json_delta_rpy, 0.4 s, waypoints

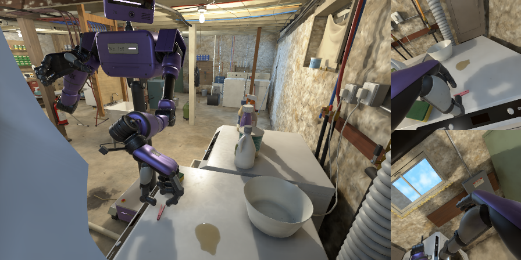R 608 14 1507, 44 82 -36, 87 -48 -3, 168, tips 26 -19 216, 37 182 218, 7 183 219, -22 184 213, -49 181 180. L 845 667 1045, 24 11 -96, 22 -97 -5, 17, tips 29 -51 196, 29 -113 198, 11 -76 130, -17 -71 116, -37 -69 104. Camera 1301 957 1585, -88 -29 -38, -32 95 1

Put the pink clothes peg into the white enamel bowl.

{"right": {"position": {"x": 0.1, "y": 0.1, "z": 0.0}, "rotation": {"roll": 0.1, "pitch": 0.0, "yaw": 0.2}, "thumb": {"thumb_x": -0.1, "thumb_y": 0.1, "thumb_z": 0.0}, "index": {"index_x": 0.0, "index_y": -0.1, "index_z": 0.0}, "ring": {"ring_x": 0.0, "ring_y": -0.1, "ring_z": 0.0}, "little": {"little_x": 0.0, "little_y": -0.1, "little_z": 0.0}}, "left": {"position": {"x": 3.0, "y": 1.0, "z": -28.8}, "rotation": {"roll": 0.2, "pitch": -0.9, "yaw": 0.0}, "grip": 0.11, "thumb": {"thumb_x": 0.3, "thumb_y": 0.3, "thumb_z": 0.1}, "index": {"index_x": -0.3, "index_y": -0.2, "index_z": 0.3}, "middle": {"middle_x": -0.1, "middle_y": -0.2, "middle_z": 0.4}, "ring": {"ring_x": -0.2, "ring_y": -0.5, "ring_z": 0.0}, "little": {"little_x": 0.5, "little_y": 0.0, "little_z": 0.0}}}
